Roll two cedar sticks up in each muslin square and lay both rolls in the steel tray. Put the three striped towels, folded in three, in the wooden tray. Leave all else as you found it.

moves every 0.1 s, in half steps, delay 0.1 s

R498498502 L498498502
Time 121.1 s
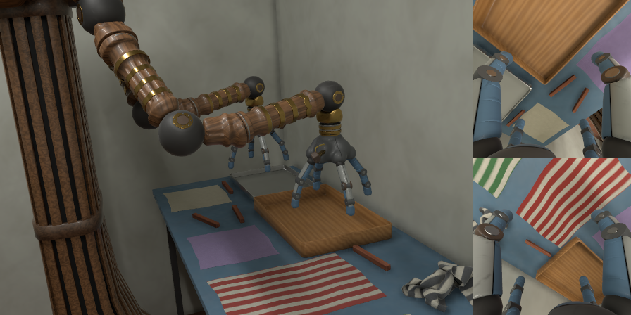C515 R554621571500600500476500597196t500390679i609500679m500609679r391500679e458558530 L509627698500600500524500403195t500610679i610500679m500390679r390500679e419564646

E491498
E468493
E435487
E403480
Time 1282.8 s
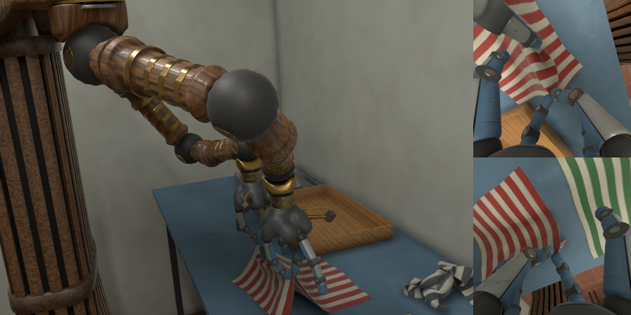C515 R521645523508600503416508447000t500492680i616500677m500511679r384500677e495526432 L505645575509600503416509447000t500510680i615500677m500490679r384500677e451598663

R528436511502498492500 L530438512502498492500e569434529
R528438511502498492500 L530438514502498492500e574424533
R528440513502500492500 L530438513502500492500e570418534
R529438515502500490500 L527438517502500492500e566412535
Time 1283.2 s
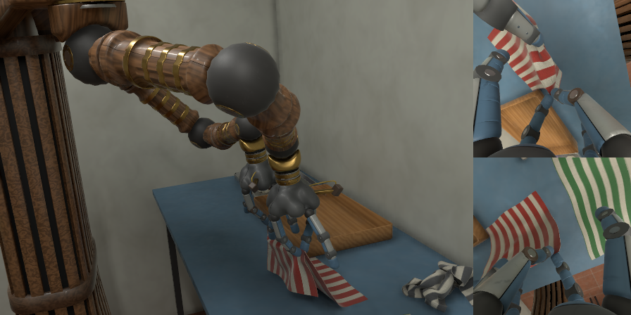C515 R527633525513599504417513446000t500492680i616500677m500511679r384500677e496517431 L512633577515599504417515446000t500510680i615500677m500490679r384500677e466582670

R527438517502500490500 L526438519502500492500e560406533
R524438518502500492500 L528438519502500492500e551412529
R526440521502500490500 L528438521502502492500e541416527
R526440521502502490500 L527440523502502492500e535420525
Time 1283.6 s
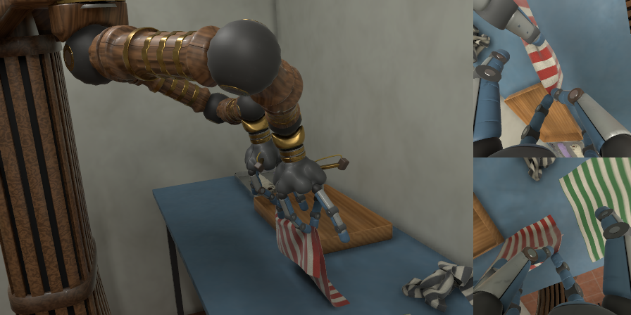C515 R534619529520598506418520446000t500492680i616500677m500511679r384500677e497509432 L519619581522597506418522447000t500510680i615500677m500490679r384500677e477562677

R525440523502502490500 L527440523502500492500e524438520
R524442527502500490500 L527440525502500492500e512460517
R525444531502500490500 L525444531502502492500e505466520
R523450541502500492500 L524452543501500494500
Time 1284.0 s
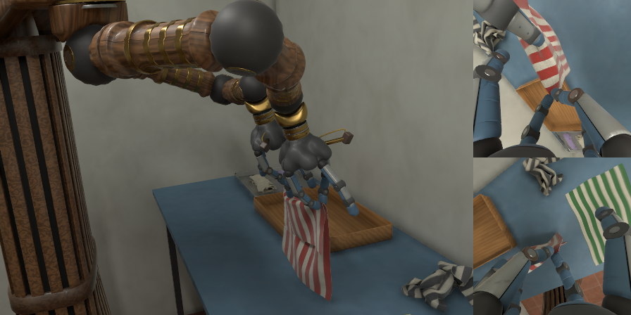C515 R541606534527596508419527447000t500492680i616500677m500511679r384500677e499503434 L525606587528596508419527448000t500510680i615500677m500490679r384500677e481551682

R520460552 L522460553501500494500
R518472562501500496500 L518470562
R515478565 L514478567501500496500e474484547
R512482567501500496500 L512484567e472482549
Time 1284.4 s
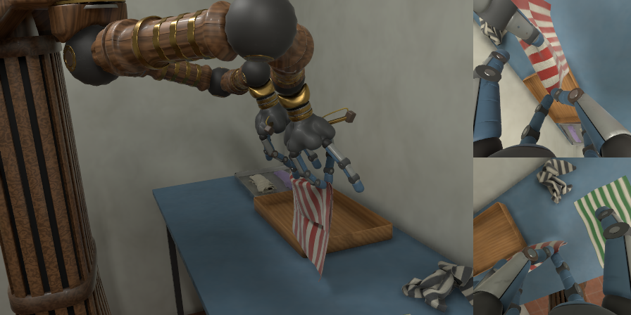C515 R547598548530595508420530448000t500492680i616500677m500511679r384500677e507501444 L531598601531595508420531448000t500510680i615500677m500490679r384500677e476547692

R510484568 L510484566500500498500e470486546
R510486568501500496500 L510486568502500499500e468488546
R510490568 L509490570e464492545
R509494570 L509494570500498498500e460494546
